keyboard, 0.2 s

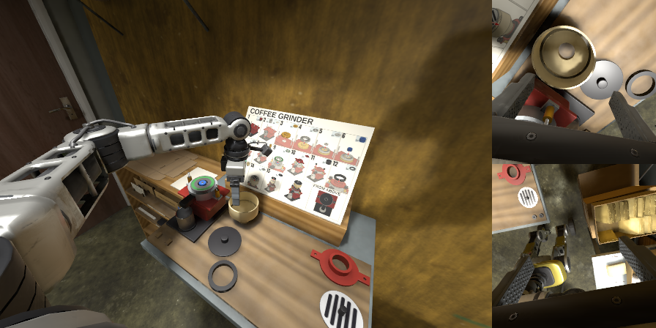R 372 8 -5, 0 100 0, 86 0 -51, 110. L -25 377 438, 0 100 0, -7 0 -100, 97. Base. Camera 549, 0 54 84, 100 0 0

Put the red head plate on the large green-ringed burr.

L> d43 f10 s23 q8 x27
